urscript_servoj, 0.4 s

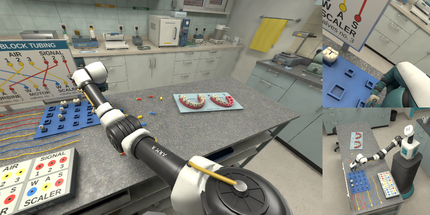R joints 71 1 45 -10 -75 23, 750 -261 954, 4 8 -100, 92 -39 0, 2, tips 15 34 124, 17 57 125, 7 44 64, -10 41 57, -22 41 52. Torso joints 276. Base. Head -46 35. Camera 100 -66 1385, 51 -58 -63, -71 -70 7
servoj([1.2459, 0.0093, 0.7931, -0.1688, -1.3122, 0.4065])
rq_move(250)
set_thumb([0.015, 0.034, 0.124])
set_index([0.017, 0.057, 0.125])
set_middle([0.007, 0.044, 0.064])
set_ring([-0.010, 0.041, 0.057])
set_little([-0.022, 0.041, 0.052])
set_torso([0.276])
set_base([0.000, 0.000, 0.0000])
set_head([-0.7994, 0.6182])

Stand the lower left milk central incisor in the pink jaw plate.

servoj([1.1881, 0.1001, 1.0165, -0.0960, -1.4738, 0.3521])
rq_move(255)
set_thumb([0.018, 0.049, 0.120])
set_index([0.019, 0.043, 0.120])
set_ring([-0.010, 0.042, 0.056])
set_little([-0.021, 0.041, 0.052])
set_base([0.000, 0.000, -0.0001])
